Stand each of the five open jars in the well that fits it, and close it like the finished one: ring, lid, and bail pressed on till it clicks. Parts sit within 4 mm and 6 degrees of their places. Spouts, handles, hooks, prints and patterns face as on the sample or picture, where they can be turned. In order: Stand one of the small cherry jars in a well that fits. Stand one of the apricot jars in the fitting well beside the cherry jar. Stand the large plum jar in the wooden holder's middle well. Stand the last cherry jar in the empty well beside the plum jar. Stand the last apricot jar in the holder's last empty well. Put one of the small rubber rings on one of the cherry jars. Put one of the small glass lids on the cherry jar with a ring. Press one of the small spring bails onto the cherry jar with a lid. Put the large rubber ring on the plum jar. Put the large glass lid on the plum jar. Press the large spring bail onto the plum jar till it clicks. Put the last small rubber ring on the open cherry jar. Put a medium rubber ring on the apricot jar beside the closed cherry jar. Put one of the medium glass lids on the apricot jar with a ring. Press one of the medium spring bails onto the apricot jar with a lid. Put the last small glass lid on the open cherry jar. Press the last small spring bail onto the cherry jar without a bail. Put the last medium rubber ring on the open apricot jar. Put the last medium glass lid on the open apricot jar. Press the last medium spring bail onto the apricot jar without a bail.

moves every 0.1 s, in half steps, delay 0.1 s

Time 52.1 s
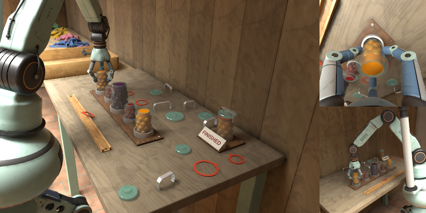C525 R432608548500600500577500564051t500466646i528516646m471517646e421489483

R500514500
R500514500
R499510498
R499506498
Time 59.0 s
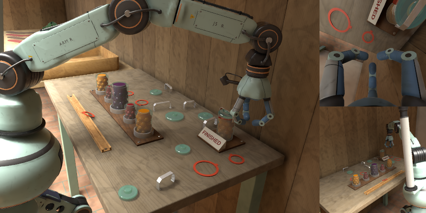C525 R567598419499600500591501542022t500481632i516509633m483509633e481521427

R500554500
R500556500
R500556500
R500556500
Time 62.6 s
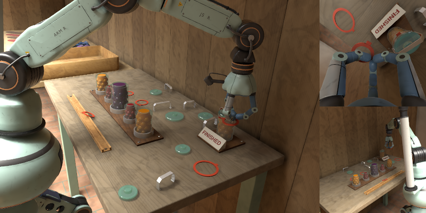C525 R556595426501600500569500573005t500487633i507505632m493505632e474509430

R409494556501460502500
R406496558500460503500
R406498558500460503500
R407498560501460502500
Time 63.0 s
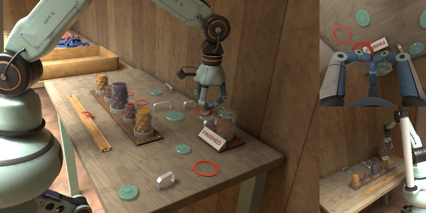C525 R533593440500600500540500591005t500487633i507505632m493505632e456490438

R411496557501460502500
R408496557500458500500t500505496i500496499m500497499
R408496557500460500500
R409496556500462503500
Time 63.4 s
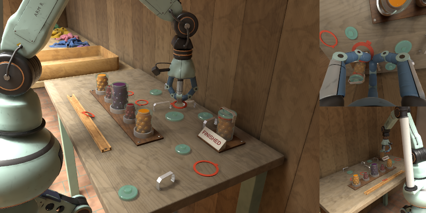C525 R516593452501600500514500599005t500487633i507505632m493505632e445482441

R411498555500462503500
R411498557501462502500
R411496557501462502500
R409496556501464502500
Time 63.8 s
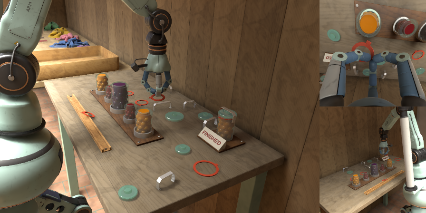C525 R496592464500600500485500599005t500487633i507505632m493505632e432476443

R409498556501468502500
R411502557501468502500
R420520550501470502500
R437540540501474502500
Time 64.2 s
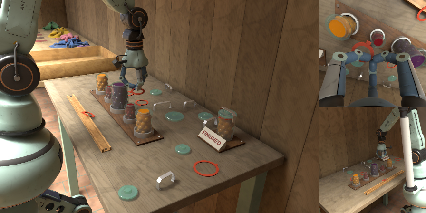C525 R476592476500600500461500592005t500487633i507505632m493505632e421472442

R465546524501482502500
R489542508501492502500
R500526500
R502508499500500500500
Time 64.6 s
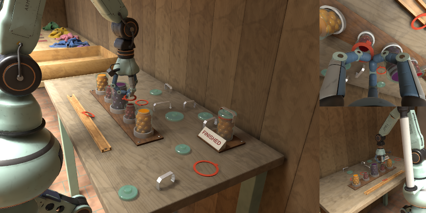C525 R470601480500600500451499587005t500487633i507505632m493505632e423473445

hold
hold
R503508498506500505500
R505516496513500508500
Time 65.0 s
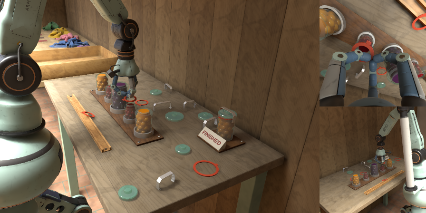C525 R470602480498600502451497587005t500487633i507505632m493505632e424474446

R504518499509502506500
R502514499504500502500
R500510500
R498508501500500500500
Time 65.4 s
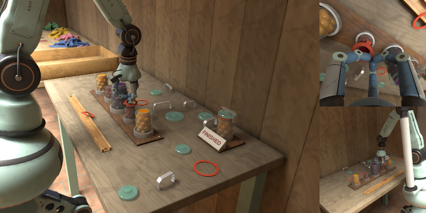C525 R470605480496600507451492587005t500487633i507505632m493505632e426475447

R498508501
R500506503t500504498i500497500m500498500
Rt500501499i500499500m500499500
R498502501t500499500i501501500m499501500
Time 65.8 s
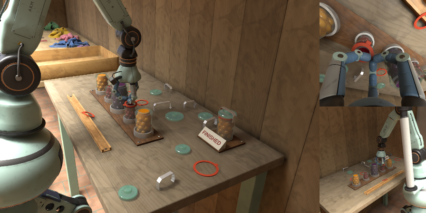C525 R470607481496600507451492587005t500487633i507505632m492505632e428475447

Rt500496500i503502500m497502500
Rt500494500i505503500m495503500
Rt500496500i507503500m494503500
Rm495503500
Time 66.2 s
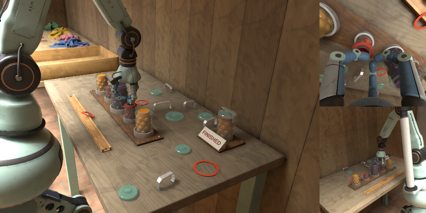C525 R470607481496600507451492587013t500482633i511507632m489507632e428475447

R500498500t500502500i502501501m498501501
R502484499500502500500
R505470494500508500500t500501500i501500501m499500501
R524458475498522501500m499500500
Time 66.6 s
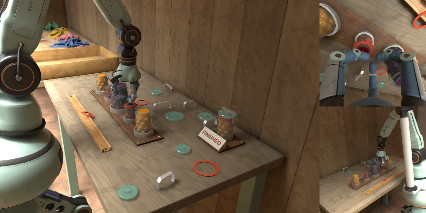C525 R470605480496600507452492588017t500483633i514508633m486509633e427475447

R545456453497536502500t500498500i502501500m498501500
R562470436496546501500
R572486426496554501500t500498500i502501500m498501500
R574498422494560502500
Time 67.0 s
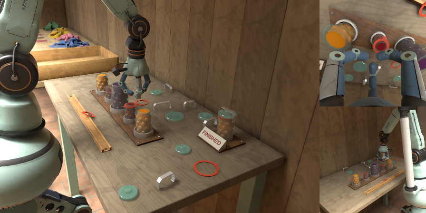C525 R481597469497600506480494598021t500482633i516509633m484509633e424473443

R575504421494564502500t500498500i502501500m498501500
R575510421496566501500
R575514421494566499500t500498500i502501500
R575518421494566499500
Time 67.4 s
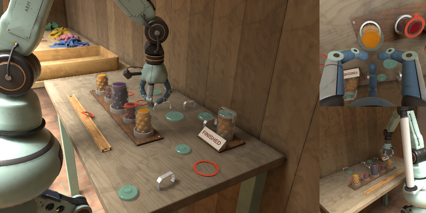C525 R497598452497600504527496596025t500480633i518510633m482510633e433476441

R575524423494564499500t500498500i502501500m498501500
R570536427494562499500
R565548431496560498500t500498500i502501500m498501500
R555566443496554498500
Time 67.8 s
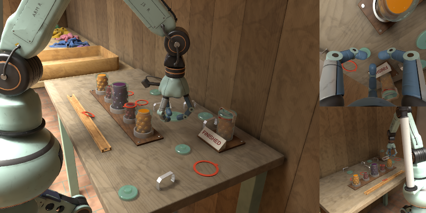C525 R512604436498600502569500573028t500478633i519511633m481511633e446483437

R541576459496546498500
R522568479498532497500
R507550492498516497500
R500526500499506498500
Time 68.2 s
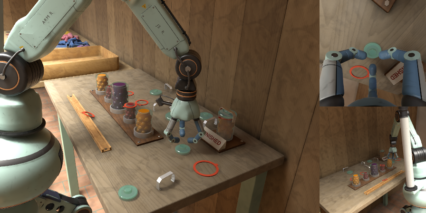C525 R520619428499600500587500549031t500477633i521512633m480511633e459492434

hold
hold
hold
R502508499
R504516499
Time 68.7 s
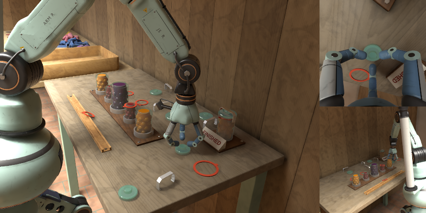C525 R520621428500600500588500548031t500477633i521512633m480511633e461494434

R503518500
R500516500t500506500i495498500m505497500
R500512500
R500508500i495497500
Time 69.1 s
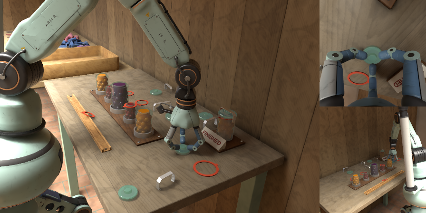C525 R520625428500600500588500548026t500480633i519511633m482510633e463496434

Rt500503500i495497500m505497500
R500504500t500498500i496497500m505497500
Rt500500499i498499499m502499499
Rt500503497i495498496m504498496
Rt500507496i492497494m507497494
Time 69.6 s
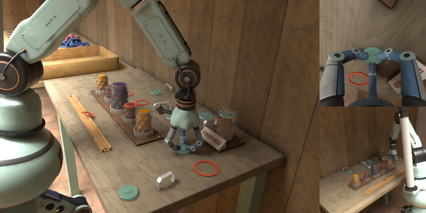C525 R520625428500600500588500548019t500481632i515508633m486507633e464496434

Ri492496495m508496495
R500500500
R500486500
R498464501
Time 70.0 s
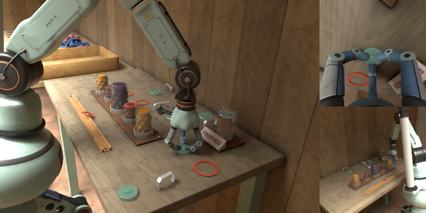C525 R520625428500600500588500548017t500483631i514508632m486507632e464496434

R492436509
R482416516
R467412530
R454418545
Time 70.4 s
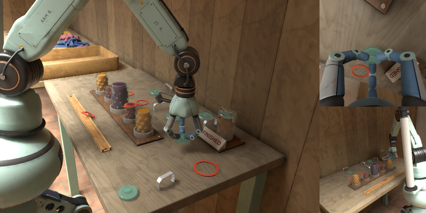C525 R519613430500600500588500548017t500483631i514508632m486507632e456489435

R442432559
R435450567
R427464573
R425476574
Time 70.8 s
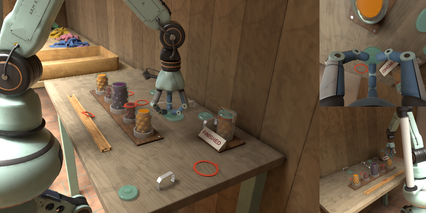C525 R507598441501600500588500548017t500483631i514508632m486507632e440479439

R425482577
R425488577
R422494579
R424500575
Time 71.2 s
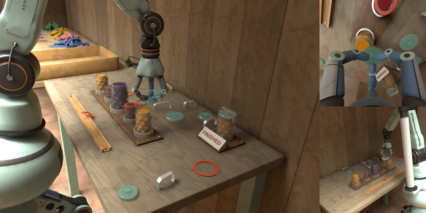C525 R490594458501600499588500548017t500483631i514508632m486507632e426474441

R429514571
R437526565i493495495
R460536543
R483538520
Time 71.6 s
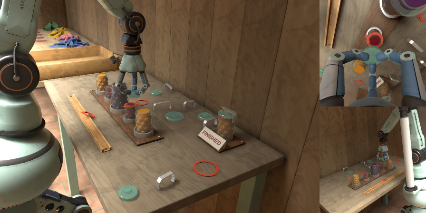C525 R475596473500600499588500548017t500483631i514508632m486507632e421472443

R496524505
R500508500
hold
R500500500
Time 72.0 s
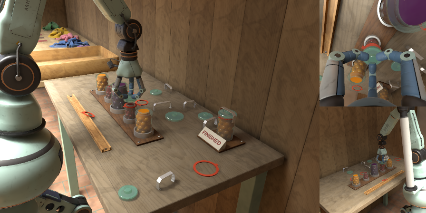C525 R473601476500600500588500548017t500483631i514508632m486507632e424473445

hold
R502508499
R503514498
R502516499
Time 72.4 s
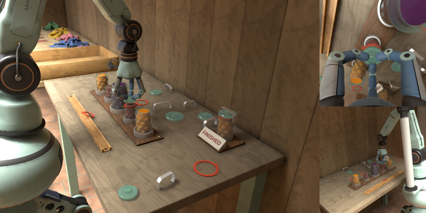C525 R473602475500600500588500548017t500483631i514508632m486507632e424474445

R500514500
R500512500502500499500
R500510500
R500508500
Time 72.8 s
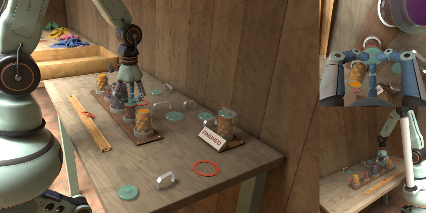C525 R473605475500600501588500548017t500483631i514508632m486507632e426475446

R500506500t500504498i495496496m505497496
Rt500501499i498499499m502499499
R500502500t500499500i501501500m499501500
Rt500497500i503502500m497502500
Rt500495500i504502500m496503500
hold
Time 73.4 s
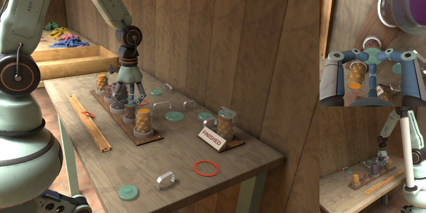C525 R473606475500600501588499548020t500481631i516509632m485508632e427475447

Ri503502500m497502500
R500500500t500498501m498501501
R500490500t500498501i502501501m498501501
R500476497
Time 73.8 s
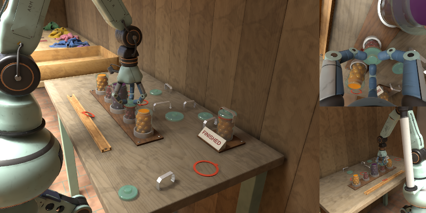C525 R473606475500600501588500548027t500477631i519511631m482510631e427475447

R505462484500508500500t500500501m498501500
R512456463500518500500m499501500
R523466435500528500500i500501500
R534480412498534501500
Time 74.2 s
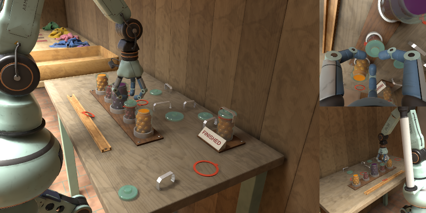C525 R475598470500600501592499540030t500476633i520511632m480511632e421472442

R538494401498540501500
R537504400498542501500
R539510395499546498500
R540512397499546498500
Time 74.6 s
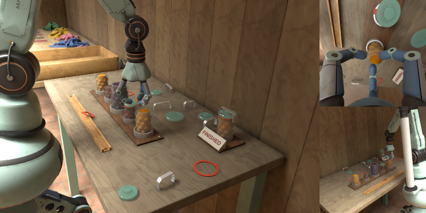C525 R482597451499600501599500515030t500477633i520512632m480512632e422472439

R539514398497546500500
R537514400497548500500
R539516398497550500500
R537516400498548501500
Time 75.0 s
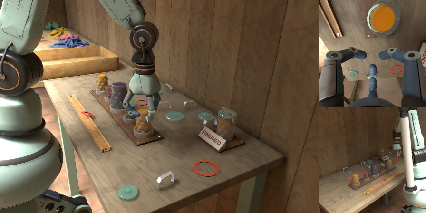C525 R490600429500600501598500480030t500477633i520512632m480512632e430474436

R539518398497546500500
R537518400497544500500
R537522400499544498500
R538528401499542498500
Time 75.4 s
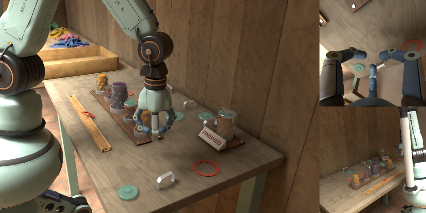C525 R498603408500600501585501448030t500477633i520512632m480512632e440479429

R535540411497536500500
R529548423497532500500
R518548451499522498500
R507540480499512498500
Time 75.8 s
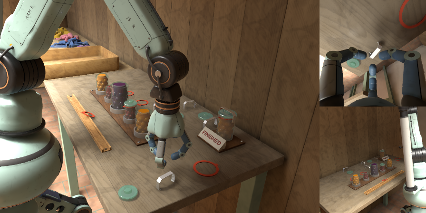C525 R505611388500600500568501426030t500477633i520512632m480512632e452487418

R502524496
R498508501
hold
R500500500
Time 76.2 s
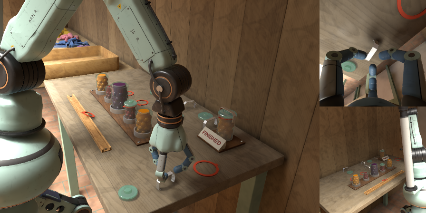C525 R506617386500600500564500423030t500477633i520512632m480512632e455490416

hold
R502506499
R503510498501500502500
R502514499
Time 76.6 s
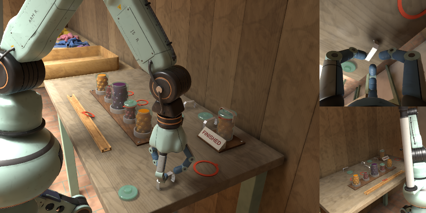C525 R506617385500600500564500423030t500477633i520512632m480512632e455490416

R500514500
R500510500
R500504500t500505500i496498501m504498501
R500502500
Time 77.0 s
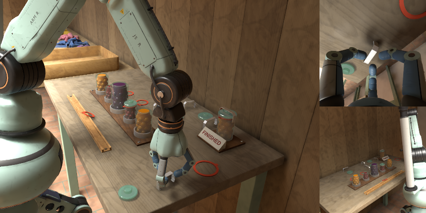C525 R506620385500600500564501423029t500478633i519512632m481511632e457492415

R498502501t500505500i496497500m504498500
Rt500504500i495497500m504497500
R500502500t500503500i495497500m504497500
Rt500504500m504497500
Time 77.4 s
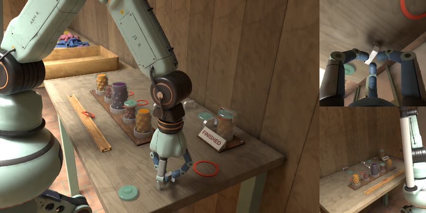C525 R506620385500600500564501423018t500483633i515509633m485509633e457492415

Rt500499500i495497500m505497500
R500500500i495497500m505497500
Ri495496499m505497499
Ri495496499m505497499
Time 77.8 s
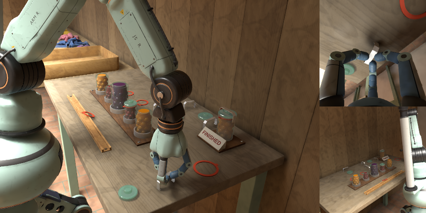C525 R506620385500600500564501423012t500482633i510506634m489506633e457492415

Ri495496499m505497499
Ri495497499
Rt500502499i499499498m501499499
R500498500t500505498i496497496m503498497
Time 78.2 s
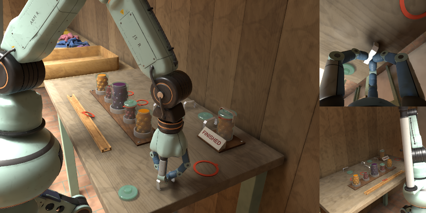C525 R506620385500600500564501423008t500481633i507504634m493505633e457492415

R500484500t500505497i495497495m504497496
R498466501500496500500t500505497m505497496
R494440515500486500500
R487422532500474500500
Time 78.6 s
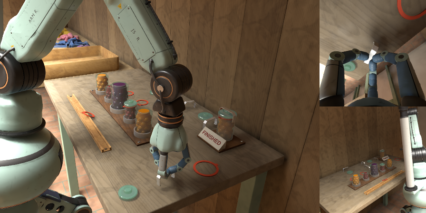C525 R506615386500600500566501424007t500482633i507504633m493505633e455490416

R481422557500468500500
R474434575500464500500
R467448590500460500500
R465460599500458500500
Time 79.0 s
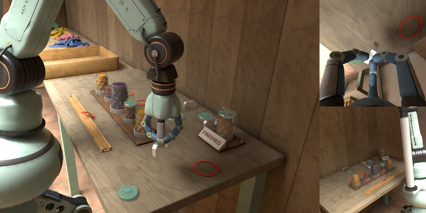C525 R501599399500600500582500443007t500482633i507504633m493505633e443480424

R464472602501456502500
R464480602501454502500
R463484603501454502500
R463486603501454502500
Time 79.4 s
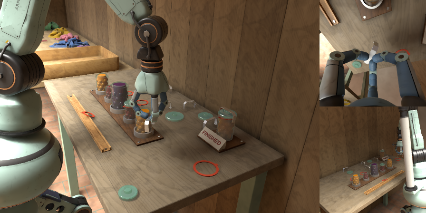C525 R493593424500600499597500477007t500482633i507504633m493505633e427473435

R464486605501454502500
R464486605503454500500
R464486605503456500500
R463488603501458502500
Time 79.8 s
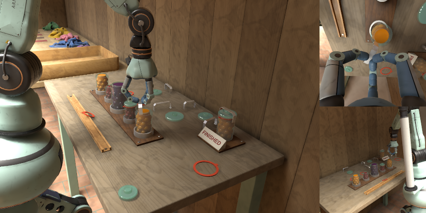C525 R486590443500600499600500508007t500482633i507504633m493505633e420471438

R463494603501458502500
R464498605503460500500
R466510601503464500500
R470524590501470502500
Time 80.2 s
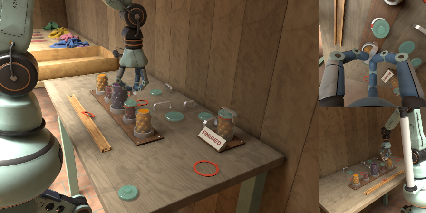C525 R478589466501600499593500537007t500482633i507504633m493505633e416470439

R482536559501480502500
R492538526503490500500
R499526508503496500500
hold
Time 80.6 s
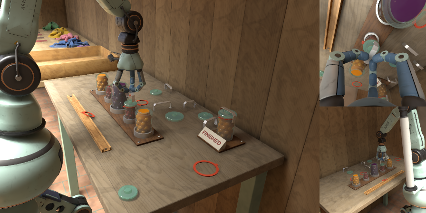C525 R474596476500600500587500549007t500482633i507504633m493505633e420472443

hold
hold
R502506499
R503512498500502500500
